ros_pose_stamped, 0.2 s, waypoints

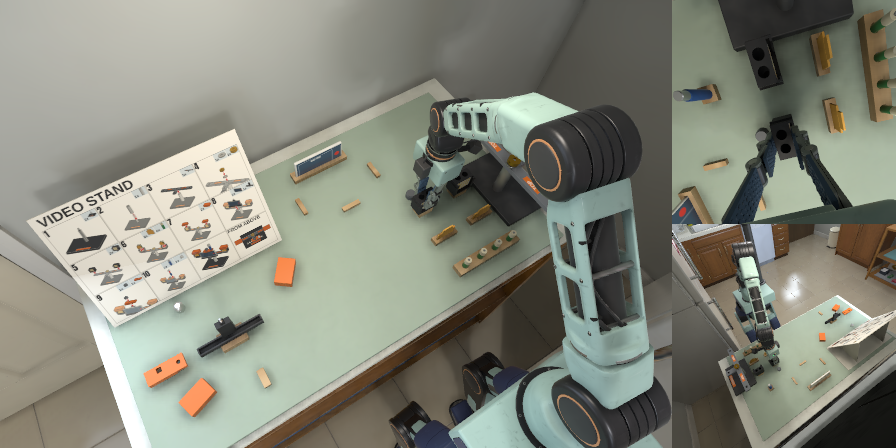R 537 -122 74, 0 0 -100, -100 2 0, 26. Base. Camera 169 357 987, 40 -25 -88, -52 -85 0
pose: {position: {x: 0.5370, y: -0.1223, z: 0.0744}, orientation: {x: -0.702, y: 0.713, z: -0.001, w: 0.001}}
gripper: {position: 0.0257}
base: {forward: 0.0000, left: 0.0000, turn_left: 0.000}

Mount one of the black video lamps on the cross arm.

pose: {position: {x: 0.5370, y: -0.1223, z: 0.0778}, orientation: {x: -0.702, y: 0.712, z: -0.001, w: 0.001}}
gripper: {position: 0.0000}
base: {forward: -0.0001, left: 0.0000, turn_left: 0.000}
